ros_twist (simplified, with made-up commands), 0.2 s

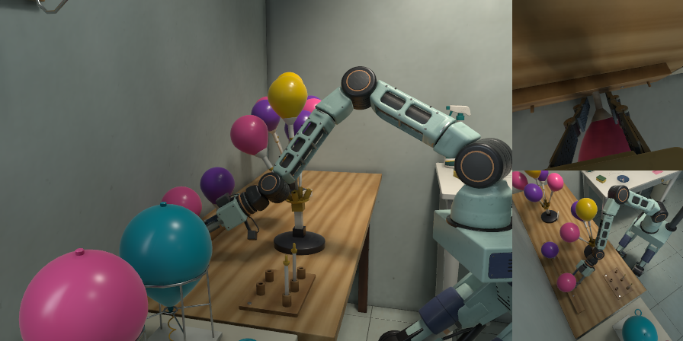R 754 -165 57, 85 -11 -51, 13 99 0, 40. Base. Camera 591 1079 517, -2 -98 -22, -100 3 -3

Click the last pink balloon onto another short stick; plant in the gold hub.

twist: {linear: {x: 0.023, y: -0.004, z: -0.014}, angular: {x: 0.00, y: 0.00, z: 0.02}}
gripper: {position: 0.040}
cmd_vel: {linear: {x: 0.000, y: 0.000}, angular: {z: 0.00}}
